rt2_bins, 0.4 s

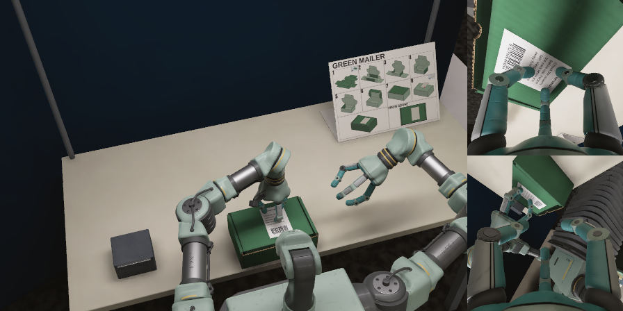R 447 -301 198, -5 80 -60, -98 -14 -11, 60, tips 0 -38 147, 33 19 147, -33 19 146. L 518 -115 100, 1 0 -100, 51 86 0, 40, tips 0 28 147, 25 -14 146, -24 -14 147. Base. Camera -491 229 1409, 69 -16 -70, -26 -96 -4

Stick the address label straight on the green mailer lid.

0 127 128 128 128 128 128 147 128 128 128 128 128 128 128 128 128 110 128 123 128 128 128 182 128 128 128 128 128 128 128 128 128 128 128 128
